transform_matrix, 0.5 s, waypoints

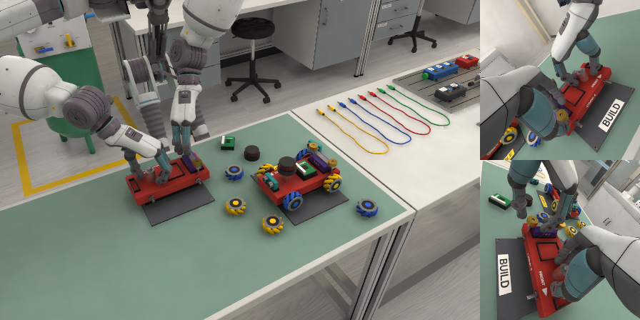R 563 -283 76, 0 1 -100, 65 76 1, 38, tips 21 28 153, 34 87 155, 9 87 154. L 523 -157 109, 3 -3 -100, -88 47 -4, 35, tips 21 -30 153, 34 -86 154, 9 -86 154. Base. Camera 1369 -455 780, -67 38 -64, 50 86 -1
right matrix: -0.761 0.649 -0.001 0.563 0.649 0.761 0.009 -0.283 0.007 0.006 -1.000 0.076; gripper: 0.038; thumb: 0.021 0.028 0.153; index: 0.034 0.087 0.155; middle: 0.009 0.087 0.154
left matrix: -0.468 -0.883 0.034 0.523 -0.884 0.467 -0.032 -0.157 0.012 -0.045 -0.999 0.109; gripper: 0.035; thumb: 0.021 -0.030 0.153; index: 0.034 -0.086 0.154; middle: 0.009 -0.086 0.154
base: 0.000 0.000 0.000

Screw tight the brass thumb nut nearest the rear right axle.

right matrix: -0.761 0.648 -0.007 0.563 0.648 0.761 -0.002 -0.284 0.004 -0.006 -1.000 0.064; thumb: 0.021 0.030 0.153; index: 0.034 0.090 0.156; middle: 0.009 0.087 0.155
left matrix: 0.126 -0.991 0.040 0.522 -0.992 -0.126 0.002 -0.158 0.003 -0.040 -0.999 0.106
